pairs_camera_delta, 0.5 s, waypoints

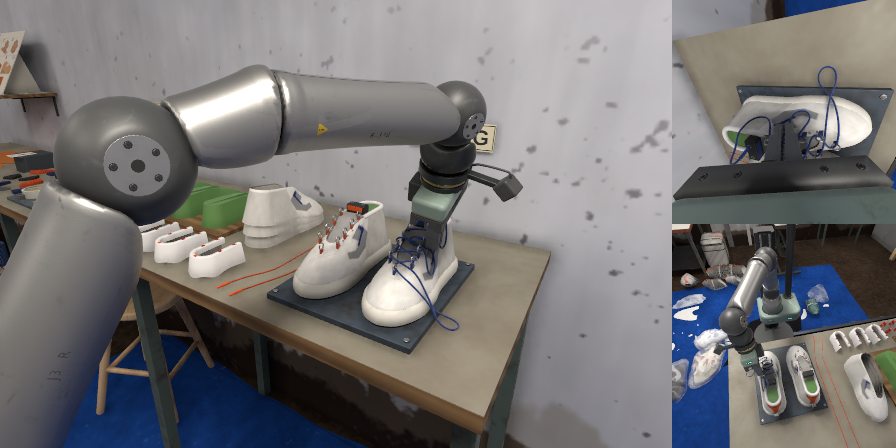R 158 25 648, 7 72 69, -52 62 -59, 3. Base. Camera 374, 0 -93 -36

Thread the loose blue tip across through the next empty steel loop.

position x=+58 y=-7 z=-47 rotation rx=-2.4 ry=+4.2 rz=-4.0 grip=-2 | base forward=+0 left=+0 turn_left=+0.0
